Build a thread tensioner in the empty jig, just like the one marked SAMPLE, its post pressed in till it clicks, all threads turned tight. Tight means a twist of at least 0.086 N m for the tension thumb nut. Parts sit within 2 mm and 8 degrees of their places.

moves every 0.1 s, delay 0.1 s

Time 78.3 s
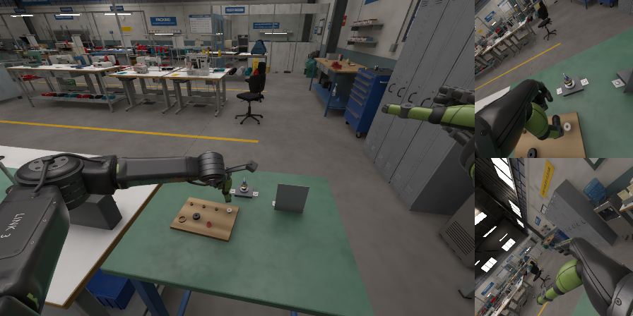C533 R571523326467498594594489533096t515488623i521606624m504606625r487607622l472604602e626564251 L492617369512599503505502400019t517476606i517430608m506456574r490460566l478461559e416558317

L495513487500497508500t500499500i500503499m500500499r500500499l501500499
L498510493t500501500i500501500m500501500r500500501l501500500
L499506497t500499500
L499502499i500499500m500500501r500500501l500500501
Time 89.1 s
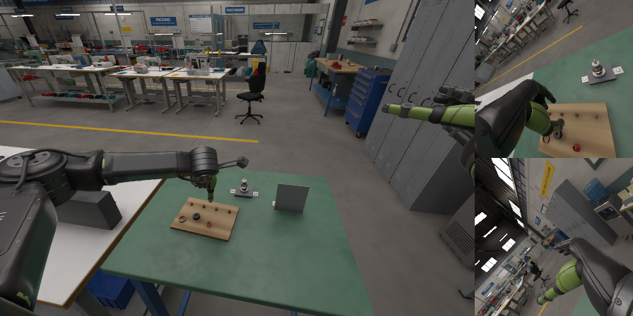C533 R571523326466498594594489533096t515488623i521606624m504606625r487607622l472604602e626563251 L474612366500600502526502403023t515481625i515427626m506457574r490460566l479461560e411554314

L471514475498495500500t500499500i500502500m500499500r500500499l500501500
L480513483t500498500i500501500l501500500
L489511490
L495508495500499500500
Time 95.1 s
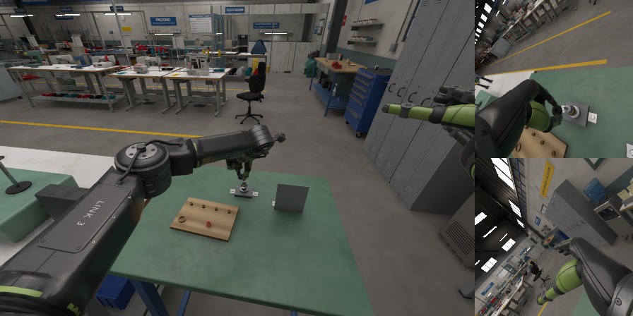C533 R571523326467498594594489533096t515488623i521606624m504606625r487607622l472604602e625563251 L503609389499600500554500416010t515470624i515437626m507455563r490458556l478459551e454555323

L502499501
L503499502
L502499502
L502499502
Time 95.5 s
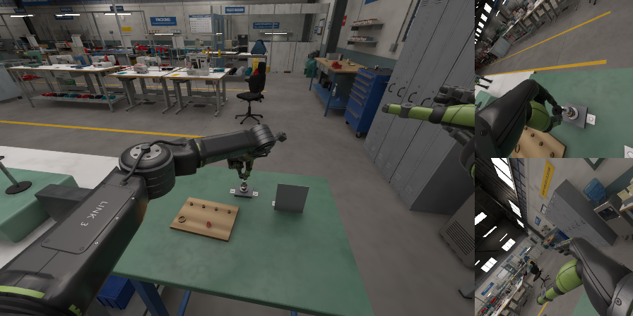C533 R571523326467498594594489533096t515488623i521606624m504606625r487607622l472604602e625563251 L504609390499600499554500416010t515470624i515437626m507455563r490458556l478459551e456555323

L502499502
L502499502
L501500501
L500502499
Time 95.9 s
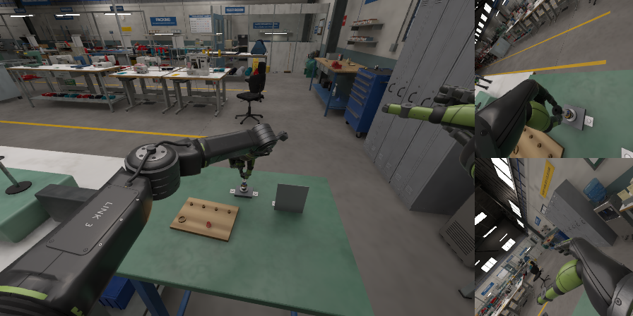C533 R571523326467498594594489533096t515488623i521606624m504606625r487607622l472604602e625563251 L506610392499600499554500416010t515470624i515437626m507455563r490458556l478459551e459555322

L499503499
L498502499
L498502499
L498502499
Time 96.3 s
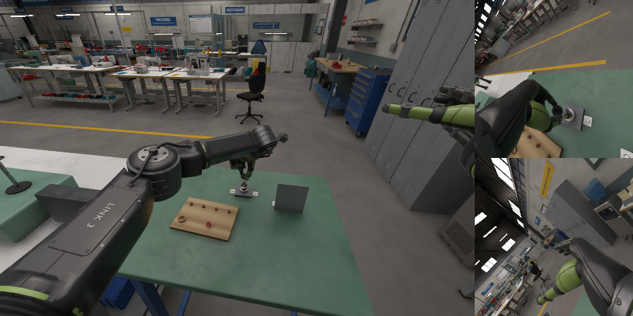C533 R571523326467498594594489533096t515488623i521606624m504606625r487607622l472604602e625563251 L506611392499600499554500416010t515470624i515437626m507455563r490458556l478459551e459556322

L499503499
L499503499
L499503499
L498502499
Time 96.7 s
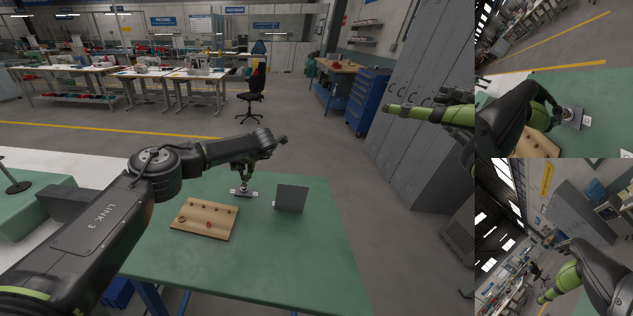C533 R571523326467498594594489533096t515488623i521606624m504606625r487607622l472604602e625563251 L506613392499600499554500416010t515470624i515437626m507455563r490458556l478459551e459557322

L498501499
Lt500492498r500499499l500499500
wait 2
Lt500499500i500500499m500500501r500501501l500501501
Lt500504500i500495500m500500502r500501502l501501502
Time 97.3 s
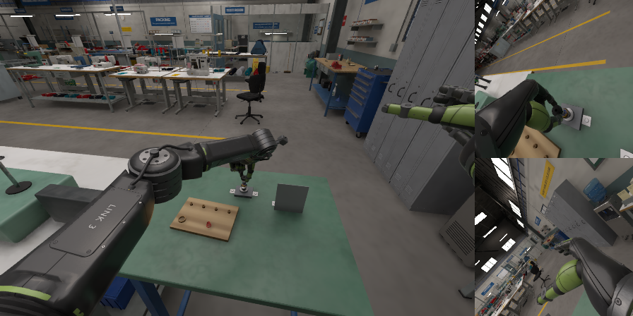C533 R571523326467498594594489533096t515488623i521606624m504606625r487607622l472604602e625563251 L506613392499600500554500416010t515471624i515437626m507455563r490457556l478458551e459557322

Lt500504500m500500503r500501503
Ll501501502
L499499499m500500502r500500502
L499499499m500500502r500500502l500500502
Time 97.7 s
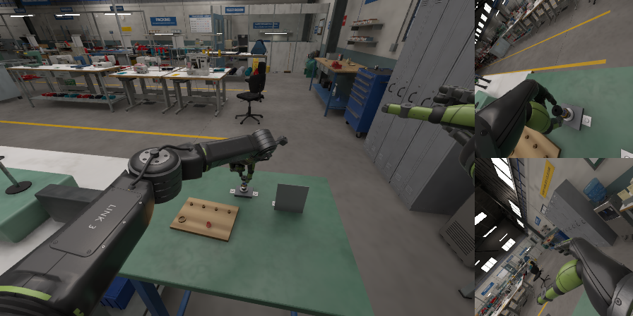C533 R571523326467498594594489533096t515488623i521606624m504606625r487607622l472604602e625563251 L506614392499600499554500416016t515475624i515432626m507455566r490458559l478460553e459558322

Lt500499500i500501500
Lt500497500i500503500m500500502
Lt500494499i500506499r500500501
Lt500493499i500508499
Li501506499
Lt499495500l501501501
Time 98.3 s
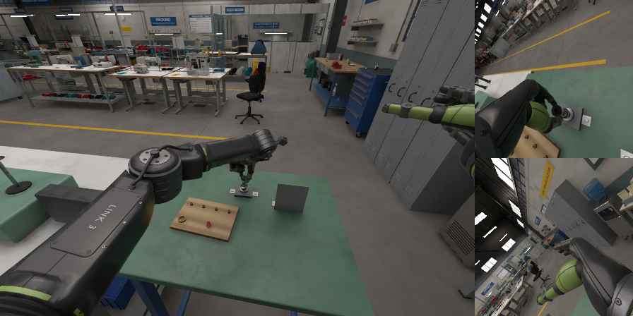C533 R571523326467498594594489533096t515488623i521606624m504606625r487607622l472604602e625563251 L506614392499600499554500416011t515472624i515437625m507455568r490458561l478459555e459558322

Lt497495499i503504499m500500501
Lt495494499i504505499r500501501
Lt494493499i505506499
Lt495492499i506506499
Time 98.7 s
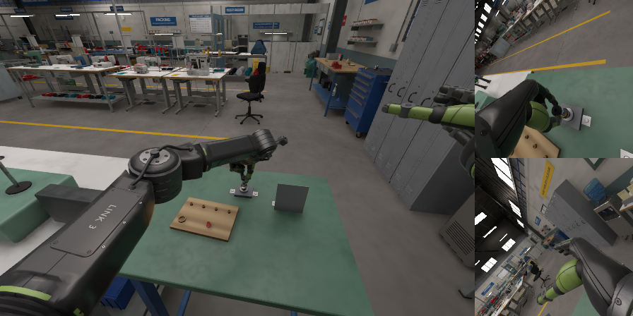C533 R571523326467498594594489533096t515488623i521606624m504606625r487607622l472604602e625563251 L506614392499600499554500416010t511471625i519437626m507455569r490459562l479460556e459558322

Lt495491499i505507499
Li504507499
Lt498492499i502507499
Lt497497500i502502500
